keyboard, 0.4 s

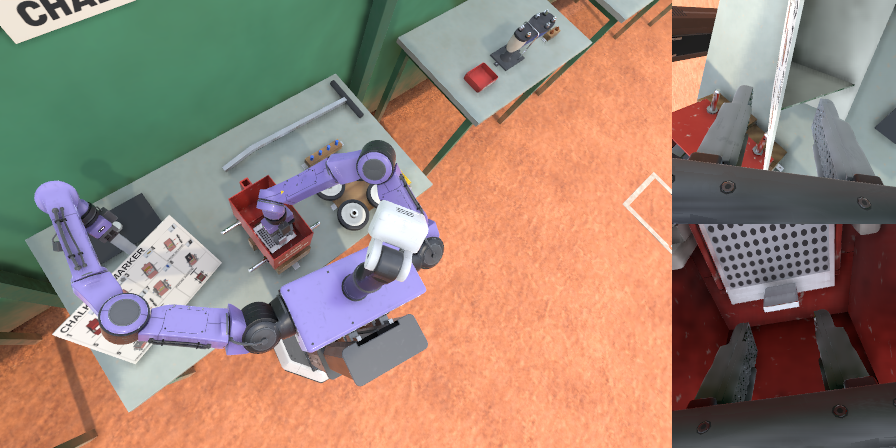R -6 1168 354, 17 96 -20, 77 0 64, 48. L -441 1027 264, 42 87 -28, -72 50 49, 50. Base. Camera 1321, 14 93 32, 99 -15 0

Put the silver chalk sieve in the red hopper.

R> f2
